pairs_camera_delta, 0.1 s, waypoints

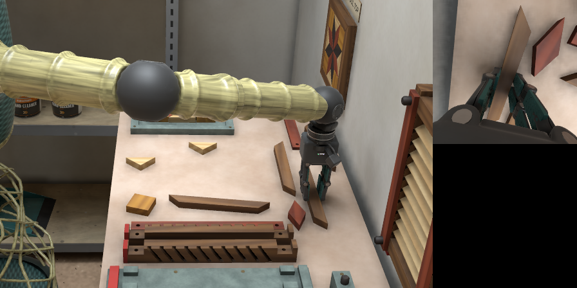R 235 110 1746, -5 86 51, -100 -1 -8, 27. Base. Camera 1005, 4 -86 -51

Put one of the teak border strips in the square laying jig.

position x=+0 y=-9 z=-5 rotation rx=+0.0 ry=-0.4 rz=-0.3 grip=-4 | base forward=+0 left=+0 turn_left=+0.0
